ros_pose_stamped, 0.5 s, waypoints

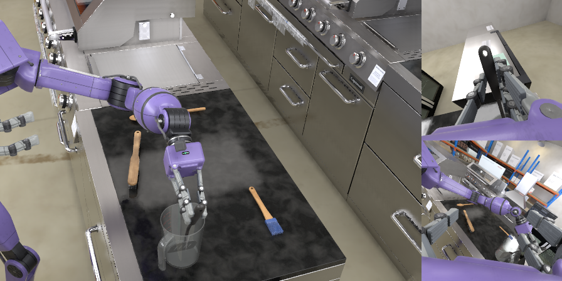R 382 -72 445, 21 97 -15, 95 -16 28, 128. L 794 33 269, 60 -68 -42, -75 -66 0, 23. Camera 1158 -778 1190, -30 72 -62, 90 43 6
right_pose: {position: {x: 0.3818, y: -0.0722, z: 0.4455}, orientation: {x: -0.516, y: -0.557, z: -0.560, w: 0.331}}
right_gripper: {position: 0.1279}
left_pose: {position: {x: 0.7938, y: 0.0331, z: 0.2688}, orientation: {x: 0.769, y: -0.346, z: 0.491, w: 0.220}}
left_gripper: {position: 0.0230}

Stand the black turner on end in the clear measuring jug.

right_pose: {position: {x: 0.3817, y: -0.0725, z: 0.4456}, orientation: {x: -0.515, y: -0.557, z: -0.561, w: 0.331}}
left_pose: {position: {x: 0.7998, y: 0.0262, z: 0.2474}, orientation: {x: 0.780, y: -0.347, z: 0.475, w: 0.214}}
left_gripper: {position: 0.0000}
